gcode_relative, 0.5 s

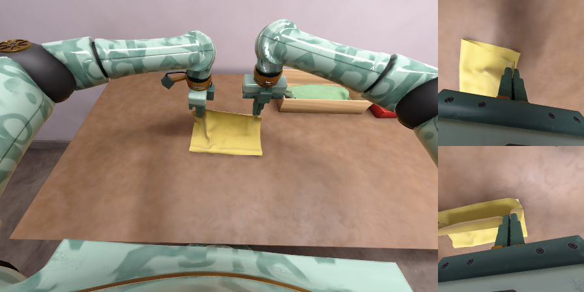R 554 -97 104, 5 -1 -100, 2 -100 1, 2. L 555 96 82, 5 10 -99, 100 2 5, 2. Base. Camera 170 4 479, 54 3 -84, 6 -100 0

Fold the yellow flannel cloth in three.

T1 G91 G1 X8.3 Y-0.2 Z-8.6 A0.1 B0.4 C0.0 S2.8
T2 G91 G1 X7.8 Y0.0 Z-8.7 A-0.2 B0.1 C0.0 S0.8
